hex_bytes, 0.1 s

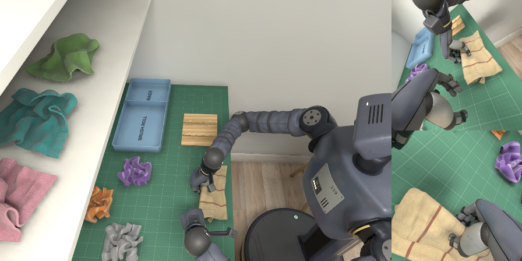R 45 1037 524, 39 92 -2, -92 39 4, 14, tips 16 35 122, 20 63 124, 4 66 124, -12 63 122, -28 65 109. L 8 962 343, 0 100 0, 13 0 -99, 34, tips 15 -22 124, 24 -71 126, 6 -71 126, -10 -40 66, -21 -39 60. Base. Camera 1840, 0 78 63, 100 0 0

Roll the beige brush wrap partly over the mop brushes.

8018077F285D7F6803E7E8008008008008008008008008008008008008057F3800800800800800800800A46800800800800800800800800800800800800800800800800800800
